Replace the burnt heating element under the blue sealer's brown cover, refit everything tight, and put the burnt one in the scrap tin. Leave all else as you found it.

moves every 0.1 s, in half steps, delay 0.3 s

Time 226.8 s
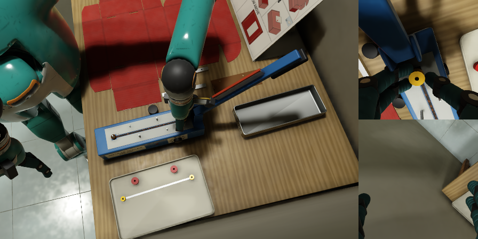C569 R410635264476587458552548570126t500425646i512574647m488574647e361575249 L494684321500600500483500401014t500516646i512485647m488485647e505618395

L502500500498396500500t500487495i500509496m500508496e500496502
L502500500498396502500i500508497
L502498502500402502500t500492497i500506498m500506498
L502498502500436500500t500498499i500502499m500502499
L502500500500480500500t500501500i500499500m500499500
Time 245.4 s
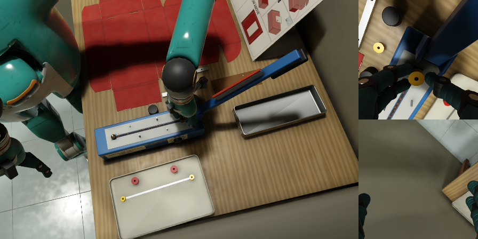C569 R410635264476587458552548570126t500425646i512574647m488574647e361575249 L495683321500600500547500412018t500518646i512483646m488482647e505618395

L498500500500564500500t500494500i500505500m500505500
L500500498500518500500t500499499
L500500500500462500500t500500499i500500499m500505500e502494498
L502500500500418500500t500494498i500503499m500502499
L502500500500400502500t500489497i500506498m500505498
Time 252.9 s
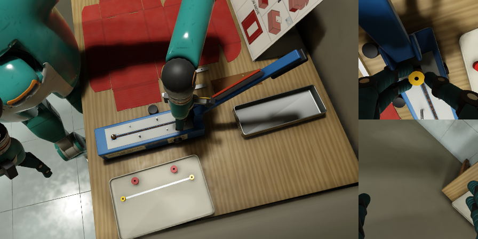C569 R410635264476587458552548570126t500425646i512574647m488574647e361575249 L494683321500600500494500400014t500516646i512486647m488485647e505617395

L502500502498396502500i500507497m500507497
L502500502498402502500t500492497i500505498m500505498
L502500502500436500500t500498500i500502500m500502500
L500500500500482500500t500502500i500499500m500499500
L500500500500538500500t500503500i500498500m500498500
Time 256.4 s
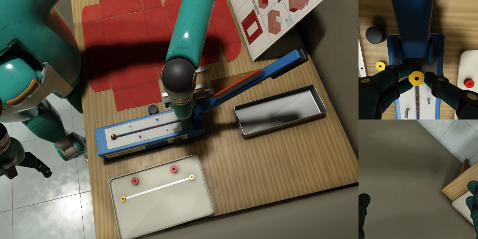C569 R410635264476587458552548570126t500425646i512574647m488574647e361575249 L494683321500600500531500405012t500515646i512486647m488486647e505617395

L500500500500484500500t500490496i500506498
Lt500492497i500505499m500506498
hold
Li500505498
L500496500
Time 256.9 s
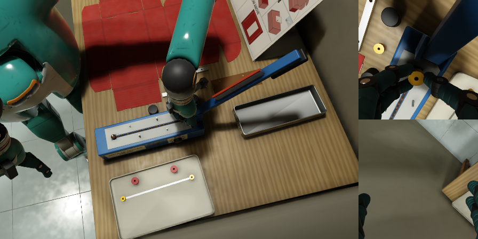C569 R410635264476587458552548570126t500425646i512574647m488574647e361575249 L495683321500600500561500421011t500514645i512486646m488486647e505618395

L500492500
L500490500
L500490500
hold
hold
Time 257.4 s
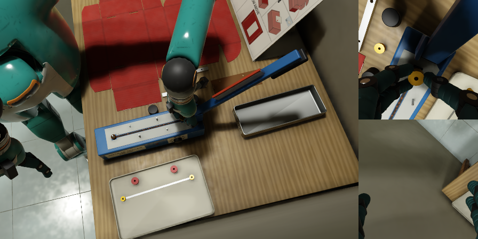C569 R410635264476587458552548570126t500425646i512574647m488574647e361575249 L495682321500600500561500421011t500514645i512486646m488486647e505617395

hold
L497488510
L493478522
L486480541500498500500
L479490559500496500500
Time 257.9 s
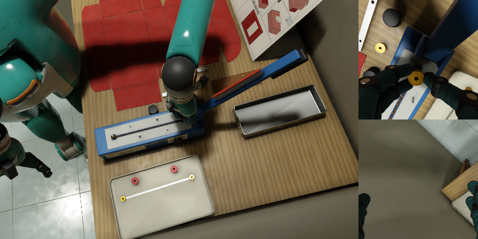C569 R410635264476587458552548570126t500425646i512574647m488574647e361575249 L494681321500600500561500421011t500514645i512486646m488486647e505617395

L478496575500496500500
L482500587500494500500
L507502592500494502500
L537500590500494502500
L562500581500494500500
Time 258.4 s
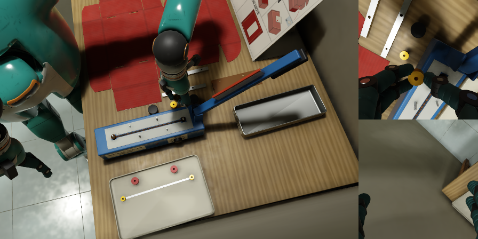C569 R410635264476587458552548570126t500425646i512574647m488574647e361575249 L490678336501600500563499422011t500514645i512486646m488486647e503608407

L580500570500494500500
L587500564500494500500
L587500564500492500500
L585502566502492500500
L581508562502494500500
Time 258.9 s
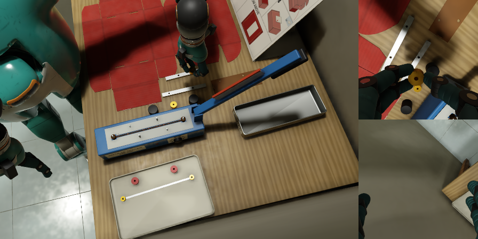C569 R410635264476587458552548570126t500425646i512574647m488574647e361575249 L507678360500600499568499427011t500514645i512486646m488486647e490586425

L567534551500494500500
L550562536500494500500
L527578519500494500500
L510576505500494498500t500491496i500507497m500508497
L502564500500496498500t500490496i500508497m500509497
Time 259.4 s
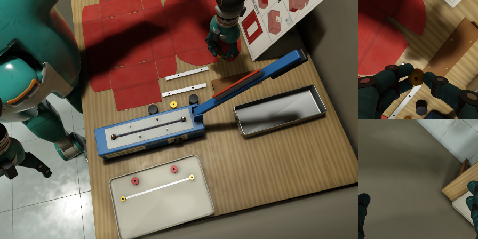C569 R410635264476587458552548570126t500425646i512574647m488574647e361575249 L525683374499600500572500431011t500514645i512486646m488486647e488584426

L498552500t500491496i500507498m500508497
L498538500500498500500t500493497i500505498m500507497
L500528500
L500518498
L500510500t500494498i500504499m500505499
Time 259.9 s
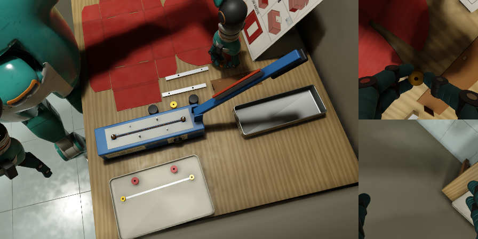C569 R410635264476587458552548570126t500425646i512574647m488574647e361575249 L527700375500600499575500434011t500514645i512486646m488486647e494595424

L500504500t500498500i500501500m500502500
Lt500501500i500499500m500499500
Lt500502500i500498500m500498500
L500504500t500503500i500497500m500496500
Lt500504500i500495500m500495500
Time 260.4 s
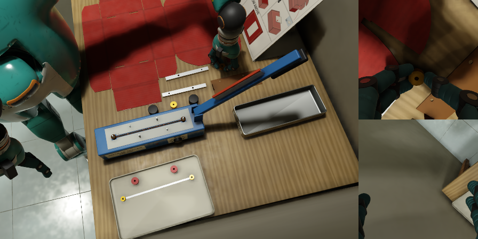C569 R410635264476587458552548570126t500425646i512574647m488574647e361575249 L527704375500600499575500434013t500515646i512485647m488486647e495599424

Lt500508500i500492500m500491500
Lt500508500i500491500m500491500
Lt500508500i500492501m500492501
Li500494501m500494501
Lt500501500i500498501m500497501
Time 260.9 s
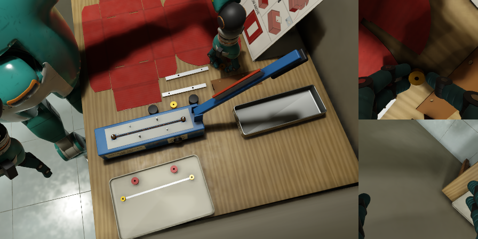C569 R410635264476587458552548570126t500425646i512574647m488574647e361575249 L528704375500600499575500434026t500522645i512479646m488479646e495599424

Lt500495499i500501500m500501500
Lt500490498i500505499m500505499
Lt500488497i500507498m500508498
Li500507498
Lt500506502i500497502m500497502
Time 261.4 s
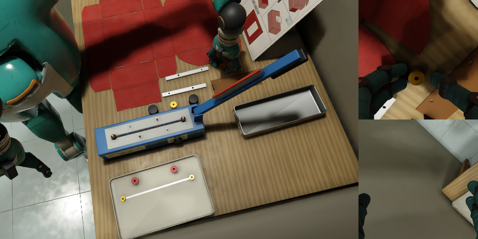C569 R410635264476587458552548570126t500425646i512574647m488574647e361575249 L527704375500600500575500434026t500521644i512478646m488478646e495599424

Li500495502
Lt500508502i500494502m500493502
L498500500t500503501i500495502
L498488500m500494501
L498472500
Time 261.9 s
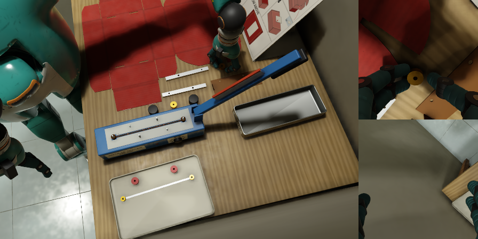C569 R410635264476587458552548570126t500425646i512574647m488574647e361575249 L527704375500600499575500434025t500522645i512480646m488481646e495599424

L487458489i500499500m500500501
L471452477i500501499m500502500
L452464464
L440484453
L439498451500498500500
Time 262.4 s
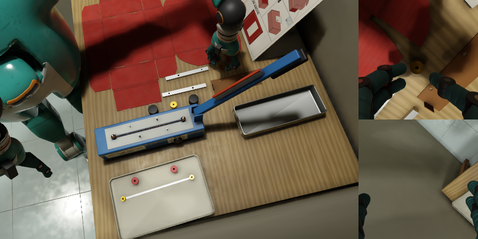C569 R410635264476587458552548570126t500425646i512574647m488574647e361575249 L525697373500600499575500434030t500524646i512476647m488476647e493595424

L446500455
L454500464
L463500472
L477500481
hold
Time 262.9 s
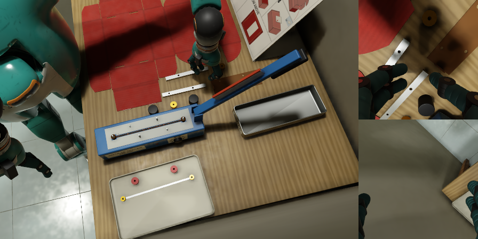C569 R410635264476587458552548570126t500425646i512574647m488574647e361575249 L510694362500600499576499435029t500524646i512478646m488477647e494595423

hold
hold
Lt500501500i500499500m500499500
Lt500511503i500489503m500489503
Lt500527505i500473505m500476504
Lt500540502i500459502m500462502
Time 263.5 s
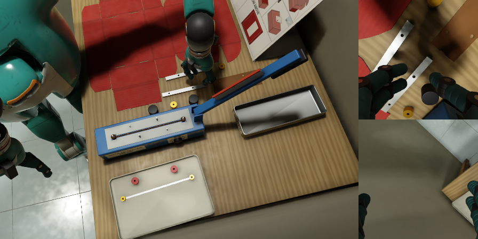C569 R410635264476587458552548570126t500425646i512574647m488574647e361575249 L506694358500600499576499435029t500524646i512478647m488477647e495597422

Lt500537498i500461498m500462498
Lt500526495i500474495m500472495
Lm500485496
hold
Lt500503499
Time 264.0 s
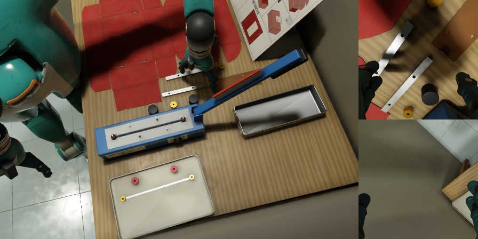C569 R410635264476587458552548570126t500425646i512574647m488574647e361575249 L506694359500600499576500435114t500566649i512434650m488436650e495597422

L500494500t500494499i500506499m500506499
L500478500t500488500i500511500m500511500
L498460498t500489500i500511500m500511500
L492440494500494500500t500491500i500511500m500511500
L479434483500488500500t500493500i500511500m500511500
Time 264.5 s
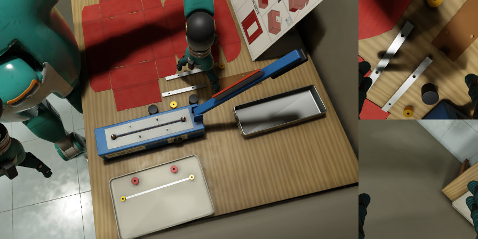C569 R410635264476587458552548570126t500425646i512574647m488574647e361575249 L506693359500600499576500435123t500571646i512431647m488431647e495597422

L452448464500484500500t500494500i500511500m500511500
L433468447500482500500t500494500i500511500m500511500
L423486438500482502500t500494499i500511497m500511497e532546464
L421498436500482502500t500493499i500511493m500511493e539556448
L419500434500484500500t500492500i500512487m500512487e541568436
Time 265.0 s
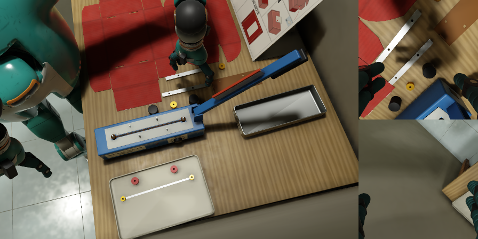C569 R410635264476587458552548570126t500425646i512574647m488574647e361575249 L499678353501600499581499442091t500557646i512448647m488448647e493591423

L417500434500482500500t500491497i500512487m500512487e538572420
L419498436500482500500t500491494i500511491m500511491
L417504436502482502500t500491490i500510496m500510496
L419502434500482502500t500488487i500509499m500509499
L421500434500482500500t500489489i500506499m500506499
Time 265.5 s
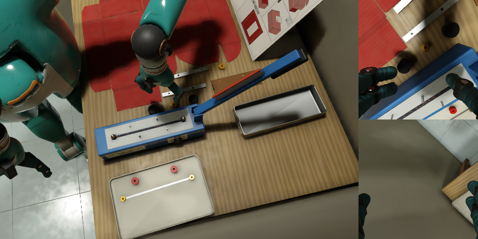C569 R410635264476587458552548570126t500425646i512574647m488574647e361575249 L475677334501600500590499457056t500543643i512470632m488470632e504611403

L423500438500482500500t500492494i500505500m500506500
L427502444500484500500t500495498i500504500m500504500
L435504449498486502500t500495500m500503500
L446510457498488502500t500495501
L460520468500490500500t500497500
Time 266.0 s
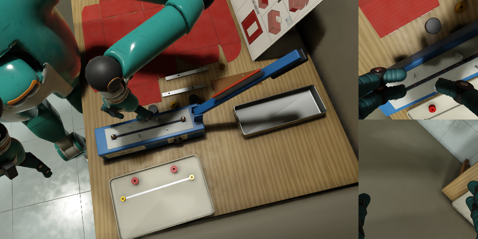C569 R410635264476587458552548570126t500425646i512574647m488574647e361575249 L453678317501600500596499472031t500528629i512480631m488480631e504625372

L473526479500492500500t500494498i500504498m500504498
L488528491500494500500t500496500i500501500m500501500
L498522498t500495499i500503499m500503499
Lt500499501i500499501m500498501
hold
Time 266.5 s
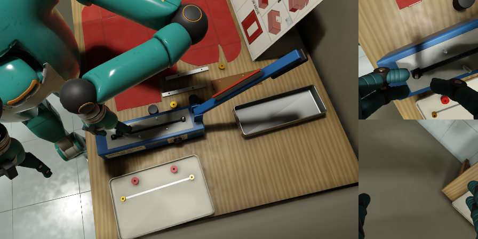C569 R410635264476587458552548570126t500425646i512574647m488574647e361575249 L444682310501600500598500480022t500522629i512483630m488483630e500631359

hold
L500514500i500499500m500499500e500500504
L498528500500498500500
L498528500
L498524502
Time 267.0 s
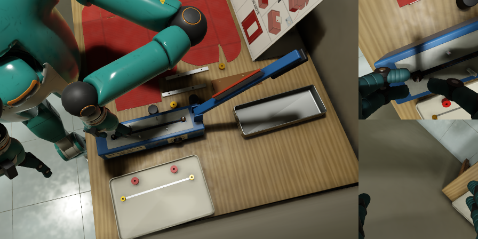C569 R410635264476587458552548570126t500425646i512574647m488574647e361575249 L444685310500600500598500481021t500520629i512482631m488482631e499633359

L500512500
hold
L500500500t500495500i500504500m500504500
Li500505500m500505500
Lt500495500
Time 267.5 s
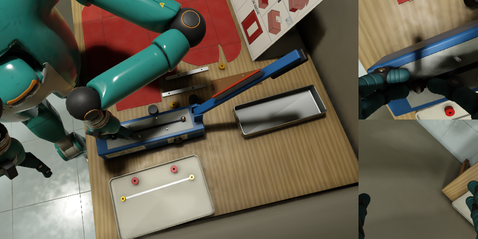C569 R410635264476587458552548570126t500425646i512574647m488574647e361575249 L443690310500600500598500482021t500520629i512482630m488482630e499636360

Lt500497500i500505500m500505500
Lt500497500i500505500m500505500
Lt500497500i500505500m500505500
Lt500502500i500505500m500499500
Li500505500
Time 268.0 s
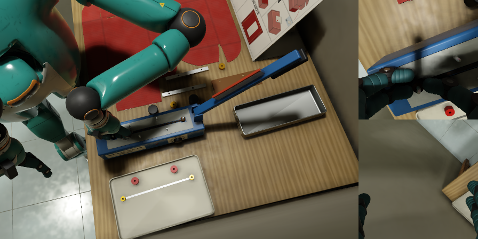C569 R410635264476587458552548570126t500425646i512574647m488574647e361575249 L443690310500600500598500482009t500514630i512489630m488488631e499636360

Lt500499499i500499500m500501499
Lt500495497i500501498m500505498
Lt500491496i500503497m500508497
Lt500490495i500506497m500509496
hold
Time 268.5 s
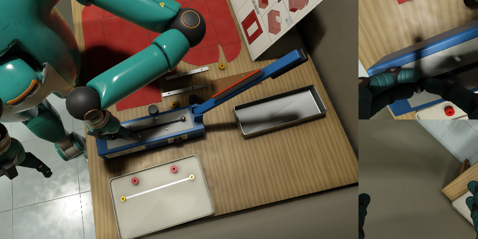C569 R410635264476587458552548570126t500425646i512574647m488574647e361575249 L443690310501600500598500482006t500514629i512493630m488488630e499636360

Lt500491495m500510495
Li500502499m500511495
Lt500491495
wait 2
L500494500
L500486500
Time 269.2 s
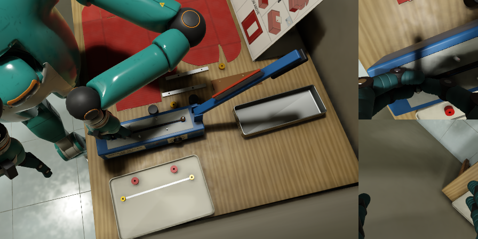C569 R410635264476587458552548570126t500425646i512574647m488574647e361575249 L443690310500600500598500482001t500512629i512499627m488488631e499635360

L500480500t500491495i500501500m500513494
L500480500
L500484500
L498488502
L497492512
L495498522
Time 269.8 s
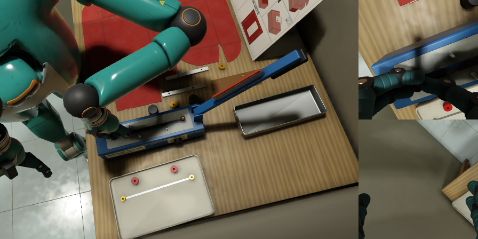C569 R410635264476587458552548570126t500425646i512574647m488574647e361575249 L443686310500600500598500482000t500511630i512500627m488488632e499634359

L495510518
L496520506
L498520500
L500516500
L498512500
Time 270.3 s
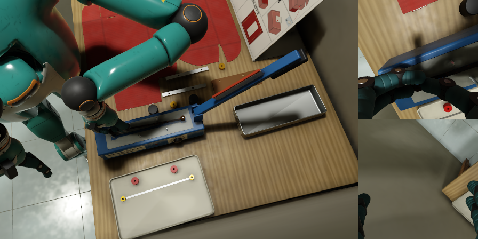C569 R410635264476587458552548570126t500425646i512574647m488574647e361575249 L443685313501600500598499482000t500511630i512500627m488488632e500633361

L498508500t500493496i500501500m500511494
Lt500498499m500504498
Lt500501500i500499500m500499500
L500504500t500502500i500497500m500498500
L500504500t500504500i500496500m500496500
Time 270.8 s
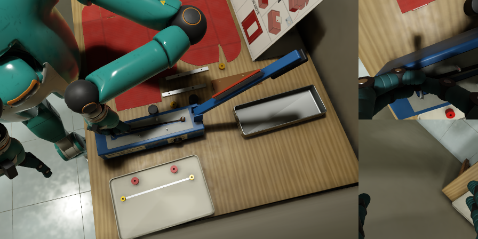C569 R410635264476587458552548570126t500425646i512574647m488574647e361575249 L443689313501600500598499481000t500511630i512500627m488488632e499635362

Lt500505500i500495500m500495500
Lt500509500i500486502m500493499
Lt500505500i500486503m500494499
Lm500497499
Li500494502m500501499
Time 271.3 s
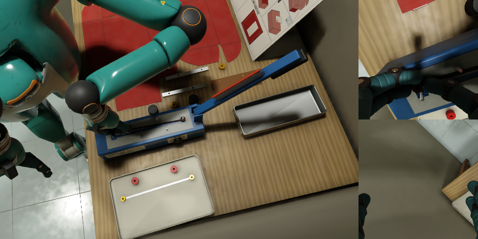C569 R410635264476587458552548570126t500425646i512574647m488574647e361575249 L442689313500600500598500482013t500518630i512493627m488482632e499636362

hold
Lt500499500
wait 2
L502484500
L506472502500502500500t500497500i500503500m500504500
L512472503500512500500t500497498i500502499m500502499
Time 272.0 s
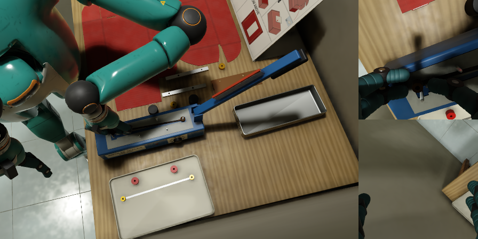C569 R410635264476587458552548570126t500425646i512574647m488574647e361575249 L443689313500600500598500482021t500520630i512482630m488481631e499636362

L518480503500524500500t500498500i500502500m500503500
L522488503500532500500t500498498i500502499m500502499
L524492503500536500500t500500501i500501500m500501500
L526496505500536500500t500498499i500502499m500502499
L528498505500536500500t500501501i500499501m500500501
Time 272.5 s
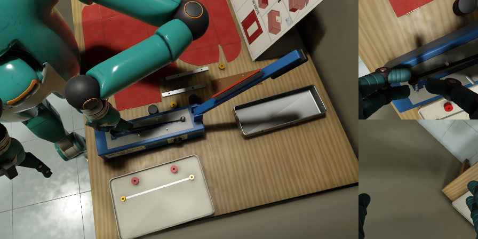C569 R410635264476587458552548570126t500425646i512574647m488574647e361575249 L446684314500600500595500470016t500517629i512484630m488484630e501631364

L526500505500536500500i500500501
L526498503500536500500t500501501
L528498503500538500500
L526500505500538500500
L526500505500536500500
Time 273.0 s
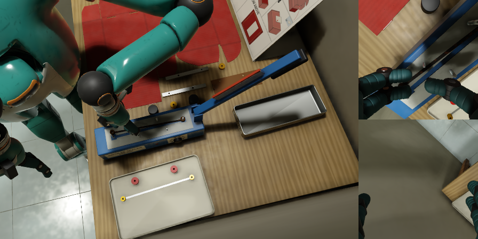C569 R410635264476587458552548570126t500425646i512574647m488574647e361575249 L453683315500600500580500440015t500517629i512484631m488484631e503627371

L526500505500536500500
L528500505500536498500e505482520
L526502503500536498500e505482520
L526500503500536500500
L526500505500536500500
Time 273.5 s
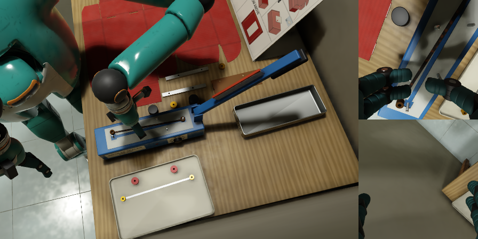C569 R410635264476587458552548570126t500425646i512574647m488574647e361575249 L460683316500600500554500416015t500517630i512485631m488484631e505623377

L524504505500536500500
L522504503500532500500
L512502501500518500500
hold
hold
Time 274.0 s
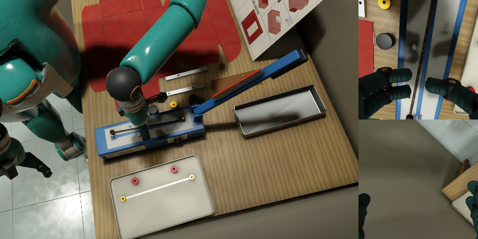C569 R410635264476587458552548570126t500425646i512574647m488574647e361575249 L467683317500600499524499403015t500517630i512485631m488484631e505620382

L500502500
L500506500
L498510500
L498510500500502500500
L498510498
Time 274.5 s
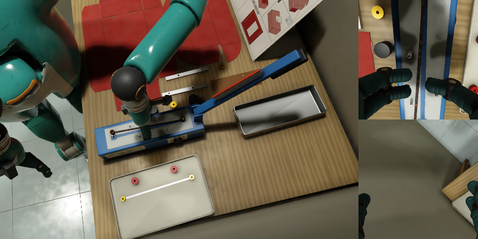C569 R410635264476587458552548570126t500425646i512574647m488574647e361575249 L468684317500600499519499402015t500517630i512485631m488484631e505620382

L498512498
L500512500502500500500
L500512500
L500512500
L500512500
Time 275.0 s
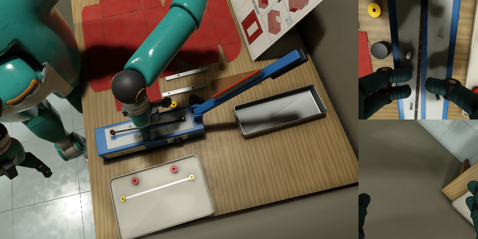C569 R410635264476587458552548570126t500425646i512574647m488574647e361575249 L468687317500600500518500402015t500517630i512485631m488484631e505622381

L500510500
L500512500
L500512500
L500500500
hold
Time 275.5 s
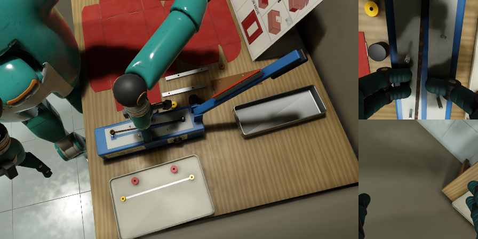C569 R410635264476587458552548570126t500425646i512574647m488574647e361575249 L468690317500600500518500402015t500517630i512485631m488484631e505624381

hold
hold
hold
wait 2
L500504500
L500506500t500495500i500504500m500504500
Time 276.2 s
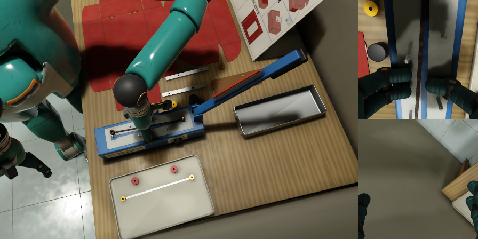C569 R410635264476587458552548570126t500425646i512574647m488574647e361575249 L468690317500600500518500402015t500517630i512485631m488485631e505624381

Li500505500m500505500
Lt500495500i500505500m500505500
Lt500497500i500505500m500505500
Lt500497500i500504500m500504500
Li500504501m500504501
Lt500497501i500504501m500504501
Lt500501500i500499500m500499500
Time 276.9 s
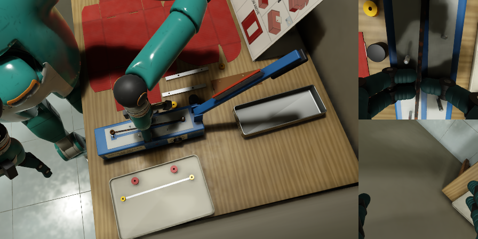C569 R410635264476587458552548570126t500425646i512574647m488574647e361575249 L468690317500600500518500402002t500510629i512492630m488492630e505624381

Lt500499498i500501499m500500499
Lt500498498m500501499
hold
Li500502500
hold
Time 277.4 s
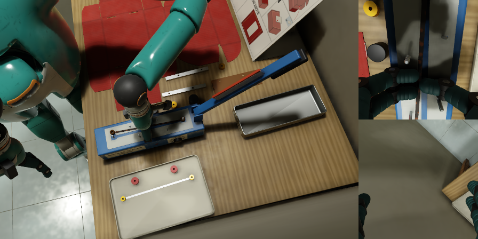C569 R410635264476587458552548570126t500425646i512574647m488574647e361575249 L468690317500600500518500402000t500510629i512493630m488493629e505624381

hold
L500498500
L500492500
L500486500
L500482500t500497499i500502499m500502499
